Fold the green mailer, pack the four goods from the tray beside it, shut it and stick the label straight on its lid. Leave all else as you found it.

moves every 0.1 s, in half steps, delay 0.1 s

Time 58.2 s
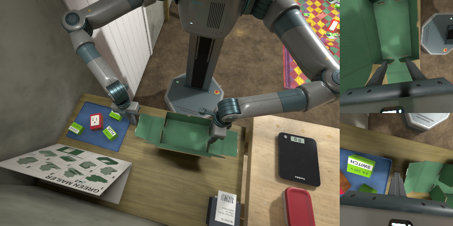C565 R445723343508599485598489481000e397629422 L545707320494600498519503598063e631624336

L503522508494500501500
R502498500 L501518506492500501488
L503522508
L501518506494500501494
L501520506
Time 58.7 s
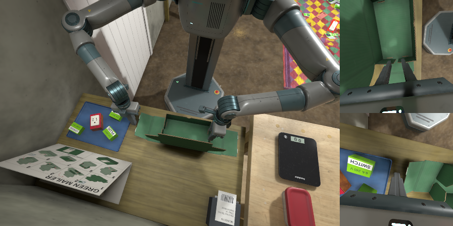C565 R445723343508599485598489481000e397629422 L545708320494600493519508598036e632625336

L502522504
hold
hold
R516496502500502500500
R530492501500504500500
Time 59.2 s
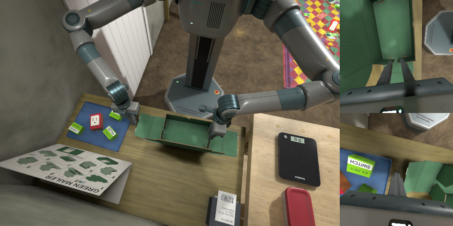C565 R446723343508599485598489481000e397629422 L545709321493599492519509598030e632626336

R544486498
R549482495
R551480491
R563482488500500500500
R568484484e528490460
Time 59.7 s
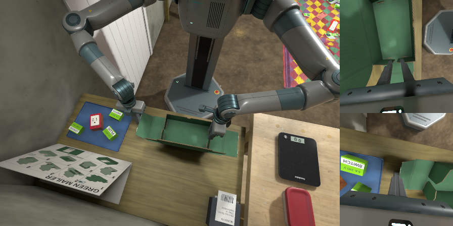C565 R453719342507599484597490479000e399628418 L545709321494599492519509598030e632625336

R566482484
R554472485
R546460486500500500510
R542454486498500500509
R546454486498500498525
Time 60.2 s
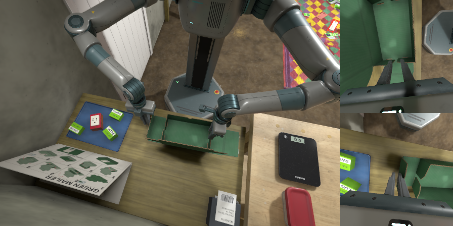C565 R466713339507599485597490479010e405625410 L545709321493599492519509598030e632625336

R548456482499500494500
R552462481499500490532
R556474479498500484500 L500520502498500500500
R558486481496502480500
R541494488496502483500
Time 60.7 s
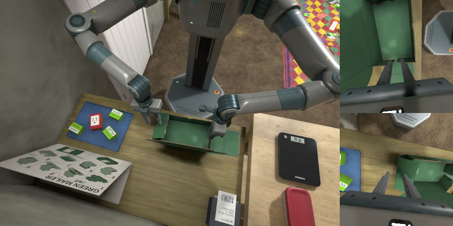C565 R477705335513598483597483480048e409622406 L545709321493599492518509598030e632625336

hold
hold
hold
hold
R522506496499500494500
R543512492497500490500
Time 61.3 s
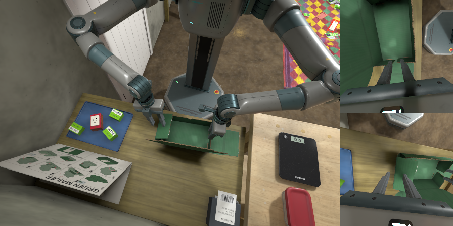C565 R481704334519597482595478479048e409624406 L545709321494599492519509598030e632625336

R555520489497500490500e522518478
R551524489499500494497e527516474
R535530491502500502500
R518538496503500510495
R504544498504500520500
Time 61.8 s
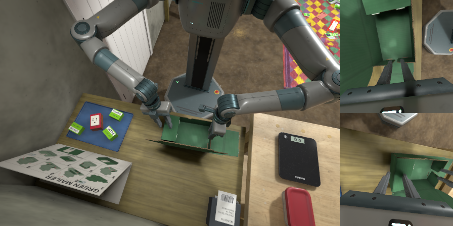C565 R490708332524595481594473480045e413627402 L545709321494599492519509598030e632625336

R498548502506500525495
R492550503505500529500
R490552503507500531486 L502522500
R481560506507500529500
R477568508506500523500
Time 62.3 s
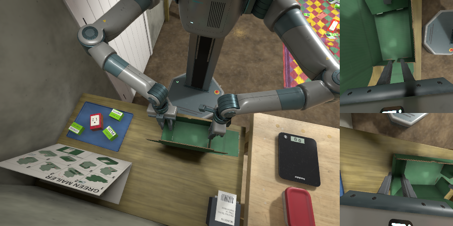C565 R491714332507598483597489479031e422626394 L545709321493599492519509598030e632625336

R477568508
R477568508 L500522500
hold
hold
R481562506503500508495
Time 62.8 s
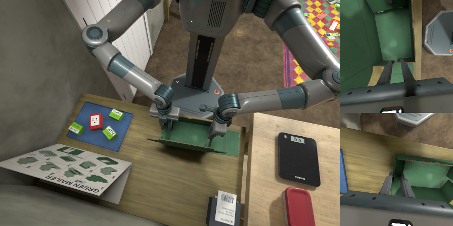C565 R490715332500599484598496479026e425626392 L545709321493599492518510598030e632626336

hold
hold
hold
hold
hold
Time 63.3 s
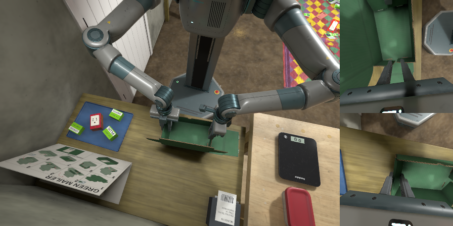C565 R490717332499599485598497479025e425627391 L545709321493599492518509598030e632626336

hold
hold
hold
hold
hold
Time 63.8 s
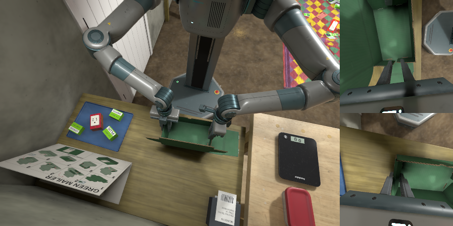C565 R489719332499599485598498479023e426628391 L545709321493599493518508598030e632626336

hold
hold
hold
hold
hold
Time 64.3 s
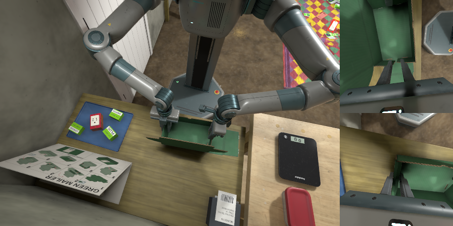C565 R489720332499599485598498479022e426628391 L545709321493600493519508598030e632626336

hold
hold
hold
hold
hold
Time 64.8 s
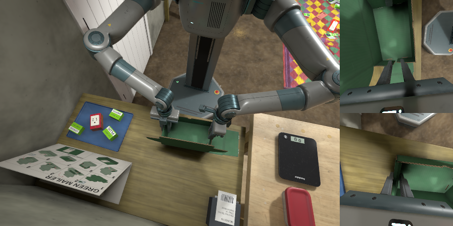C565 R489721332499599485598498479022e426628391 L545709321493600493519508598030e632625336

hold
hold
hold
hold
R491508505504500502495
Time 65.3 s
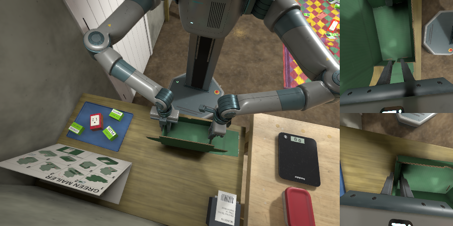C565 R489722332498599485598499479022e426629391 L545709321493600493519508598030e632625336

R492508503
R492504499502500500495
R494500497
R494500495500498502496
R495498493
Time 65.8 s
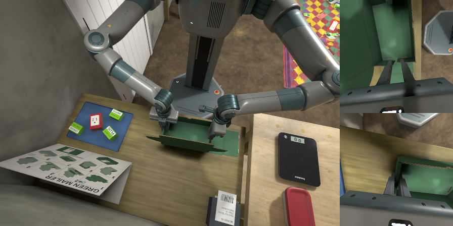C565 R488723333498599487598499479012e426629391 L545709321493600493519508598030e632625336

R495498493500498500497
R494498495498500500500
L504516502
L505488513
L504460522498500502497
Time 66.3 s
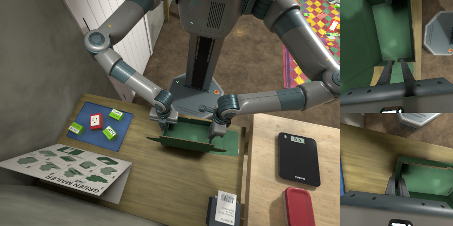C565 R487723332497599487598500481008e426629391 L545709321493599493518508598030e632625336

L491446533497496510500
L475446532498492518497
L459468532500486526500
L447484527499484532496
L441496527501482536500
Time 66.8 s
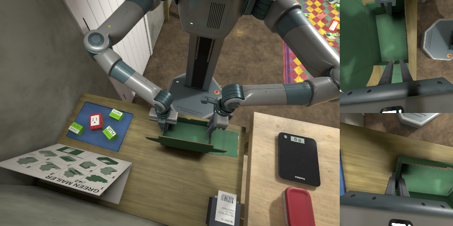C565 R487723332497599486598500481008e426629391 L541700326485598491513511599024e636623337

L439496526500480538496e519534510
L439496526500480538500e517538510
L439494528500482538496e515540509
L441496527500482538500e515550511
L439494526500482540497e513556513
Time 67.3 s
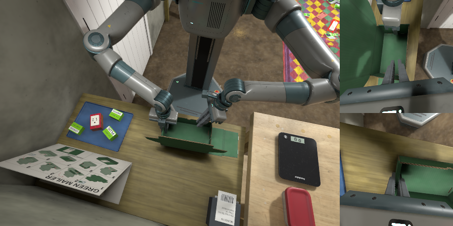C565 R487723331497599486598500481008e426629391 L528699332460591487495512599012e640630339

L439494524498480540500e509560513
L441494527498480540500
L441494525500480538500
L441492527500482538497
L439494524501484536500
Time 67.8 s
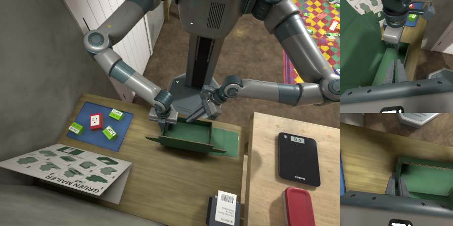C565 R487723331497599486598500481008e426629391 L515698337437575479477508597008e642644342

L437496524499484534500
L430502519500486526500e454582514
L420508518498490520500e435568504
L412514516
L410518513
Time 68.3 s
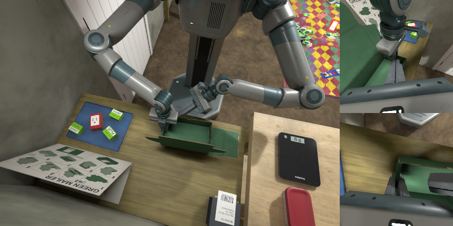C565 R487723331497599486598500481008e426629391 L500698342424559472465500594001e634662345

L437512510
L469506507
hold
hold
hold
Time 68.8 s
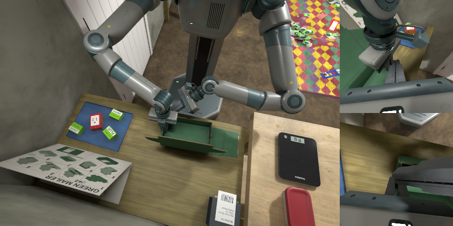C565 R487723331497599486598500481008e426629391 L488701343424558471464500593001e622668345

hold
hold
hold
L502498502
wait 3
L502510502500502500500
L504520500500504500500
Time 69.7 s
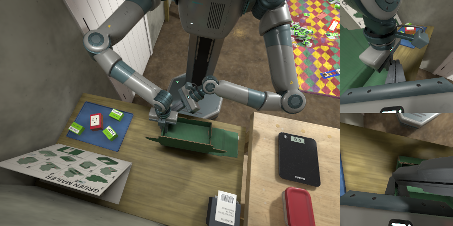C565 R487723332497599486598500481008e426629391 L489701343424558471465500594001e623668345

L506526501
R500500502 L504524502
R500502502 L504524502
R500504502 L504530502e503508506
R500508502 L506538501
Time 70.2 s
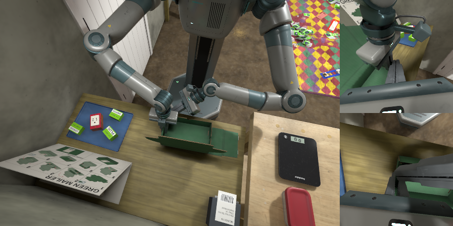C565 R487723332497599486598500481008e426629391 L489704343422556472466500594001e625670347

R500510502 L506546501
R500514502 L508554501
R500516502 L508560501
L508562501
hold
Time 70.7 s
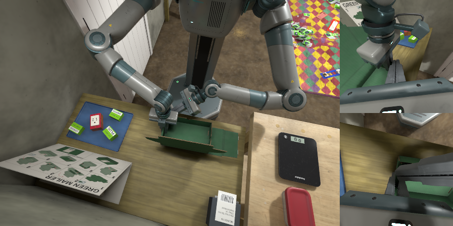C565 R487723332497599487598501481009e426629391 L489704343420552471467501594001e627672348

R500510502498500498507
hold
hold
hold
hold
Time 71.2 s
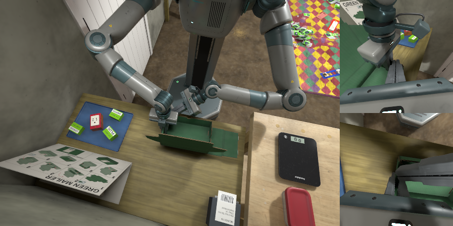C565 R487724331497599486598501480009e426630391 L490705343419552471467500594001e627673349

hold
hold
R500508502500500500505 L504516500
L508484497e485460472
L536466497503498486497e514446475
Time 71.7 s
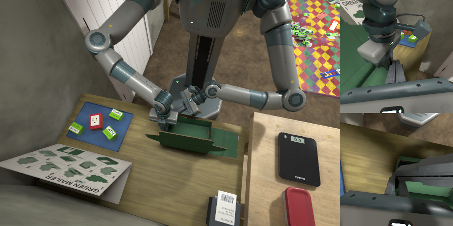C565 R487724331497599486598501480009e426630391 L490705343420554472466500594001e627672349

R496508504 L567456496501500490505e554438485
R485508507 L581462498497510492500e573430493
R477508510 L575478495493520489506e573420493
R477508510 L557490491489528485500e555412487
L543494488488534481506e538406484
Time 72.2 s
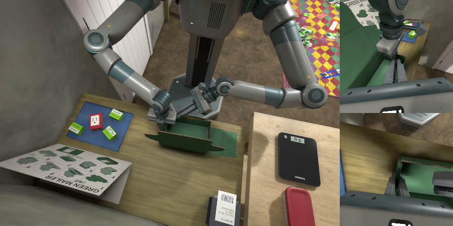C565 R485724332497599486598500480009e425630392 L504698342423559476473504596007e637659345

L536498485486538479500e524402480
R496508504 L536498485486540479505e516402481
L538498484486540481500e512400483
L538496484486540481504
R496508504 L538496484486538481500
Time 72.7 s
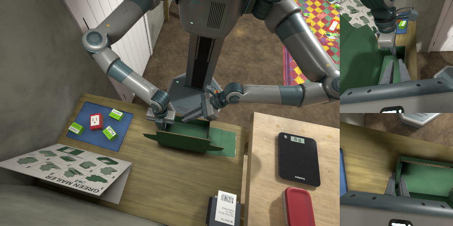C565 R484724332497599486598500481009e424629393 L512698338428568491503517599022e644639342

L538496486484538478505
L538498486484540478500
L538498486486540479505
L540500486486540481500
L540500486486540481504
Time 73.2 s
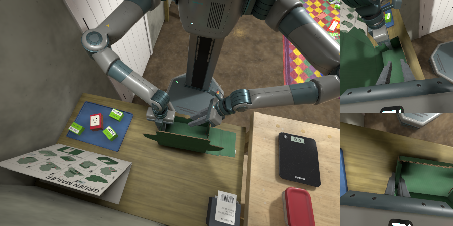C565 R484724332497599486598500481009e423629393 L521697334438578502535525590032e644622340

L542498484484540480500
L544498484484540480500
L546500484484540480500
L548502482486540481503
L552504483486540483500
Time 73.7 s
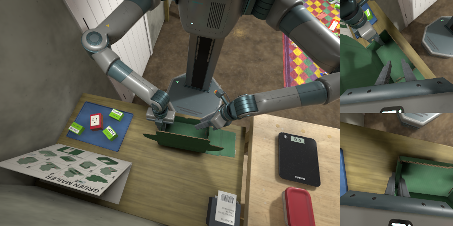C565 R484724332497599486598500481009e423629393 L531697330452587509564528572039e644617340

L554506483486540483500
L558508483483542484500e504484502
L560508482483542484500e504484502
L560508482485542485500
L560508482485540485500
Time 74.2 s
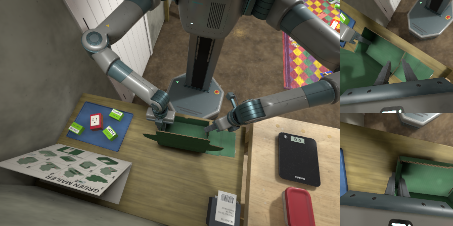C565 R483724332497599486598500481009e423629393 L544699325466593511586526544039e645614341

L560508482485540485500
L562506482483540484500
L562506482483540484500
L560506482483542484500
L560508480485542485500
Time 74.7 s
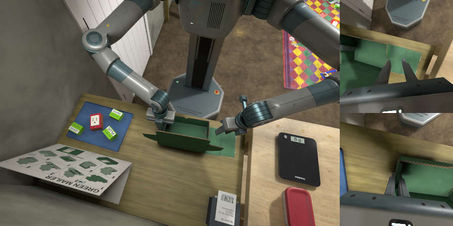C565 R483724332497599486598500481009e423629393 L557701321480598508597519512039e648613342

L560510480485540485500
L558518481487536485500e510496505
L554532485489530487500e506504503
L546554486493520491500e508516503
L537576490494510495500
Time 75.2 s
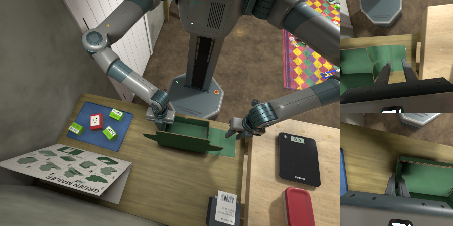C565 R483724332497599486598500480009e423629393 L570706316492600503598508483039e651613344

L527588495
L516586498
L508564501
L502540502500500500500
L500520502
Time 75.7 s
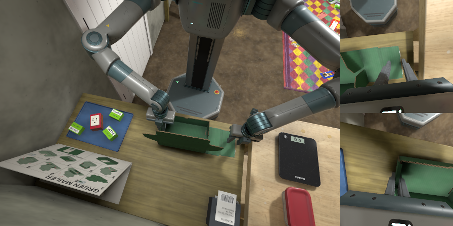C565 R483724332497599486598500480009e423629393 L575723315493600501598507480039e652621344

L500516502
hold
L498506502
hold
hold
